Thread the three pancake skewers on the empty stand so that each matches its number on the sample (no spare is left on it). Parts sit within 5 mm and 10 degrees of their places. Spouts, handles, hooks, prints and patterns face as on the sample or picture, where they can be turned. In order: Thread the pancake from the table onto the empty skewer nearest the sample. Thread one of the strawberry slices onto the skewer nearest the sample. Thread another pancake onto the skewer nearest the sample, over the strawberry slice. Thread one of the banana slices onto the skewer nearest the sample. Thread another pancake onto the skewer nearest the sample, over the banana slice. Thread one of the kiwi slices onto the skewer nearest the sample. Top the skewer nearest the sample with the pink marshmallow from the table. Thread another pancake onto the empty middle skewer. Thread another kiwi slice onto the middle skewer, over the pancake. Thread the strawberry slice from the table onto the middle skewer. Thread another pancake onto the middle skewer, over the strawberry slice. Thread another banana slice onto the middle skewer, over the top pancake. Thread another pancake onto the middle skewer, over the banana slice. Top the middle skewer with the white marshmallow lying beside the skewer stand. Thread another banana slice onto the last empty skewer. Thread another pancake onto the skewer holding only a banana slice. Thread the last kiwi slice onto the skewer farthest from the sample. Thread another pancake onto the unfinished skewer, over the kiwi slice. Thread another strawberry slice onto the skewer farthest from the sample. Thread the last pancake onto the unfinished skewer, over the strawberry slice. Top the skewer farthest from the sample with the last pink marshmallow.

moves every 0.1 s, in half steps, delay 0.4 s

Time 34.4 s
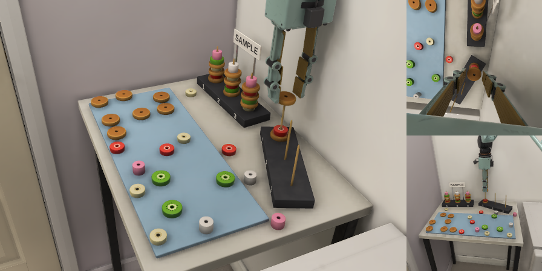C536 R551622474500600500592500539055e480485396

hold
hold
hold
R500516500
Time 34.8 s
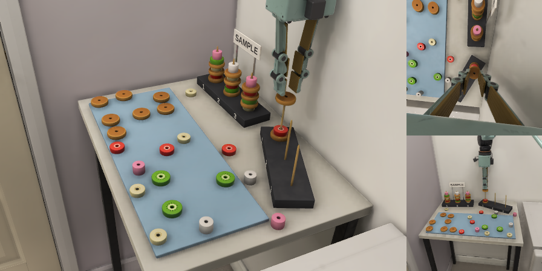C536 R551620474500600500592500539028e480484395

R500536500
R500562500
R500576500
R500582500
R500580500
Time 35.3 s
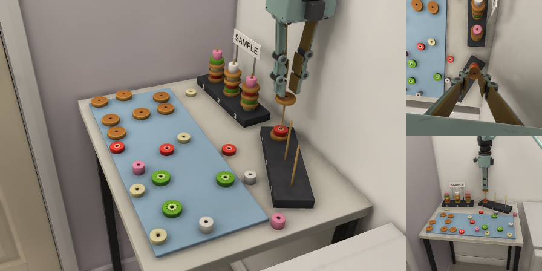C536 R551622474500600500592500539028e480485396

R500558500
R500538500
R500516500
hold
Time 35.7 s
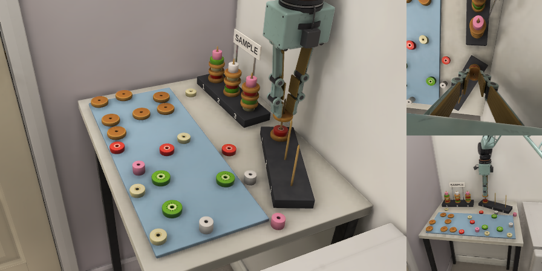C536 R551637474499600500592501539028e482492399

R500502500
hold
R501500497
R507492483
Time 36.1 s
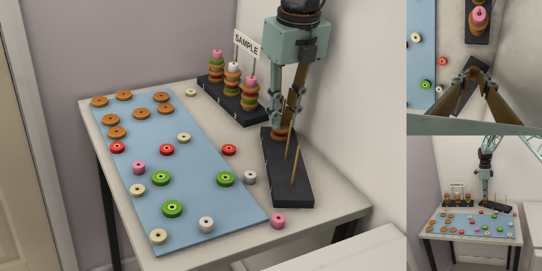C536 R551644474500600500592500539028e484496400

R515482463
R516482443500502500500
R503490436
R469502451500504500500
R431506474498508501516
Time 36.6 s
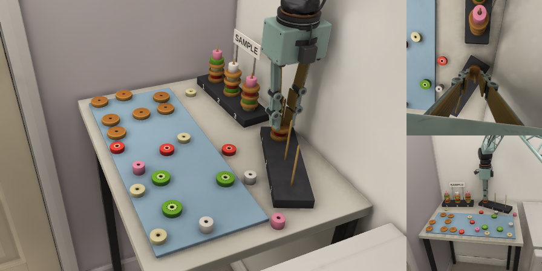C536 R551643473500600500592500539028e484495399

R405510503498510501500
R395512522496508502500
R389512529496508502500
R389512529496510502500
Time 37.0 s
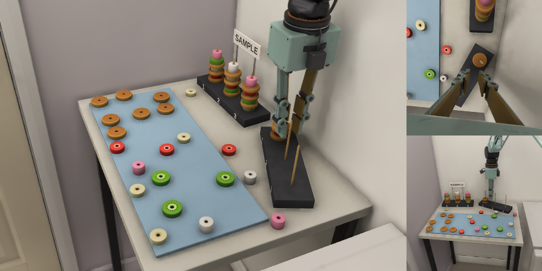C536 R551641461500600501593499537028e484486393

R391512528498510501500
R392512530499510503500
R391512528499508503500
R397512527499508503500
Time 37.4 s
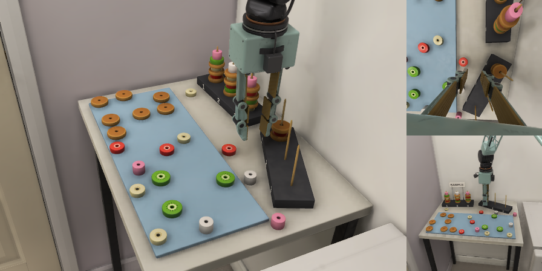C536 R530644464501600501595499531044e473479397

R413510524
R435508517500504504500
R462504510
R484500504
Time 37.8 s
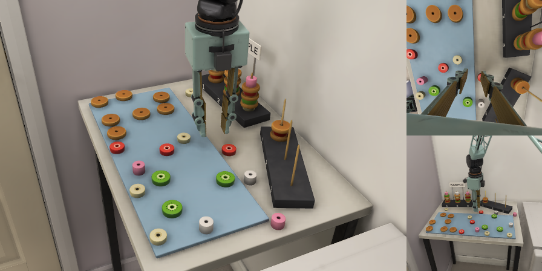C536 R507646470501600500597499524044e461475403

R496500502
R500500500501500502500
hold
hold
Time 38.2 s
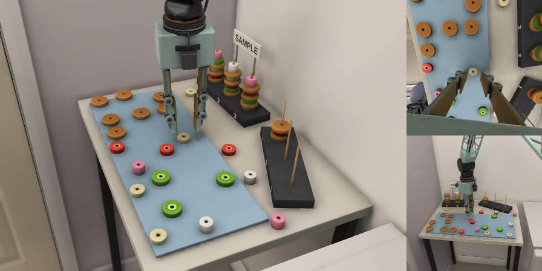C536 R492648474501600500598499521044e453474408

R500514500
R500530500
R500538500
R500532500500500500489
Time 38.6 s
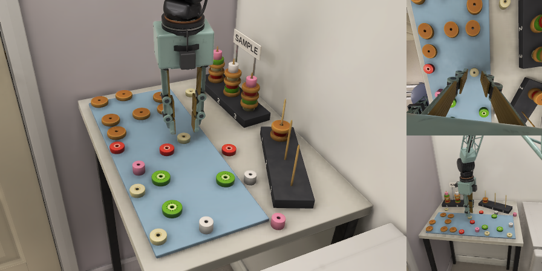C536 R492648474500600500598500521044e453474407

R500520500
hold
hold
hold
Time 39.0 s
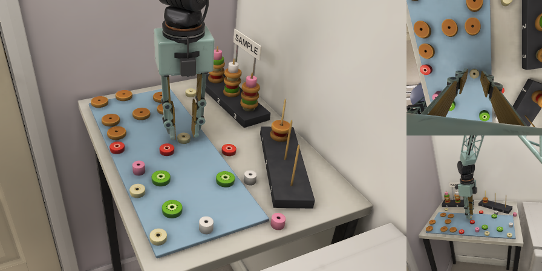C536 R492653474500600500598500521044e454477409

hold
hold
hold
R502480499
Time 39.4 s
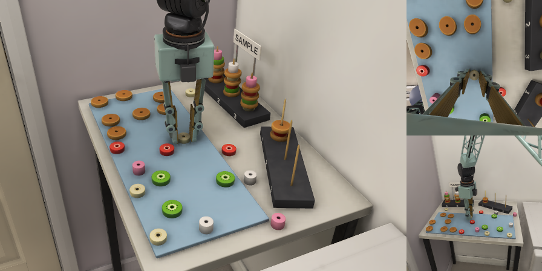C536 R492655474500600500598500521033e454479410

R509458500
R531438500
R559436502500498500500
R580442500
R590446501500496500500
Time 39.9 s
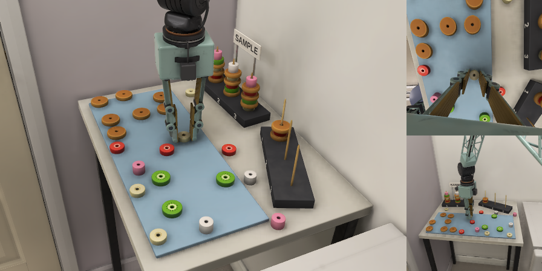C536 R492653474500600500598500521033e454478410

R594452500500496500500
R594452500500496500500
R594452500500496500500
R595454501499496498500
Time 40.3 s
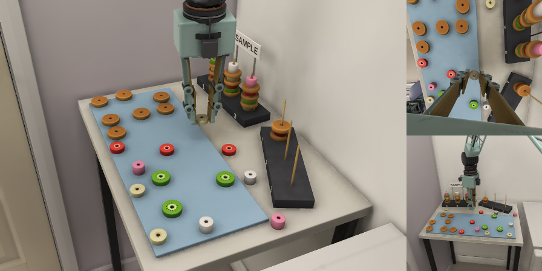C536 R505640474500600500598500522033e457473404

R597458501501496497500
R597462501501496497500
R591476499
R581490501
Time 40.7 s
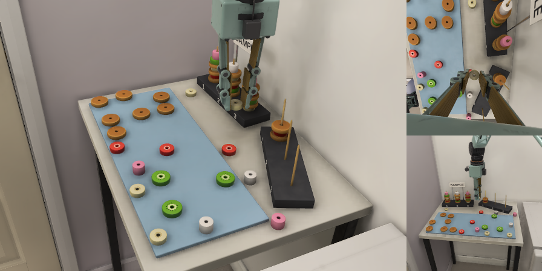C536 R525629474499600500597501525033e466475399

R559500502
R537502502
R516502501
hold
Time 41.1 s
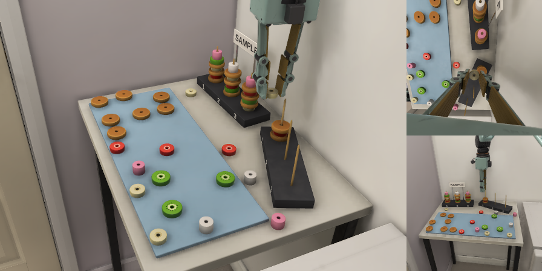C536 R544622474498600500596502527033e476480396

hold
hold
hold
R501510502
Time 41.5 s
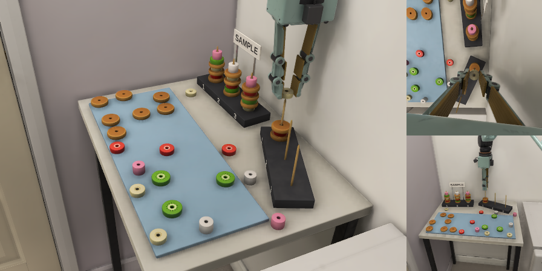C536 R551622474499600500596501527033e480486396

R499520503
R498526501
R500520500500498500507
hold
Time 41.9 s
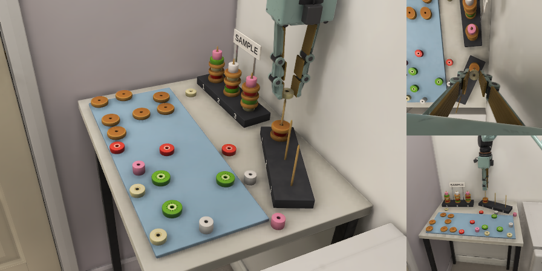C536 R551622474500600500596500527033e480485396

R500504500
hold
R500496500
R500478500
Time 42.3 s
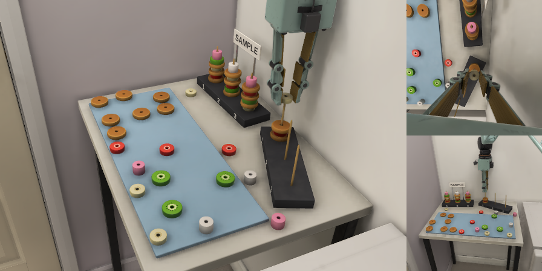C536 R551627474500600500596500528039e481487397

R500458500500500500474
R500462500
R500482500
R500498500
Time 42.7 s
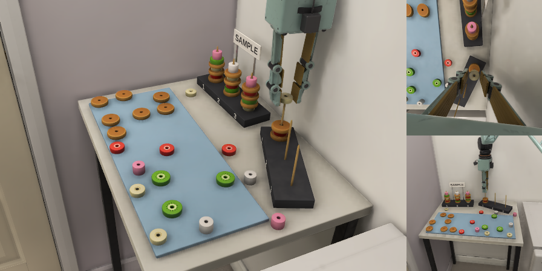C536 R551626474500600500596500528040e481488397

hold
hold
hold
hold
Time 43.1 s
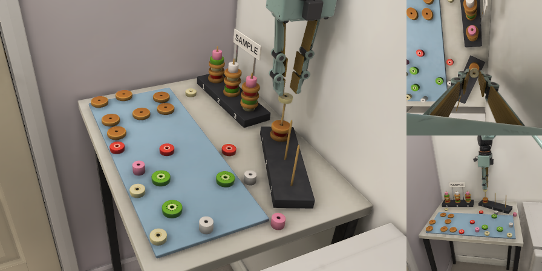C536 R551620474500600500596500528023e480484395

hold
R500516500
R500534500
R500556500
R500566500
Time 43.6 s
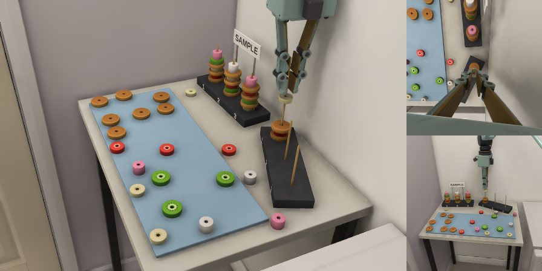C536 R551620474500600500596500528014e480484395

R500572500
R500570500
R500552500
R500532500
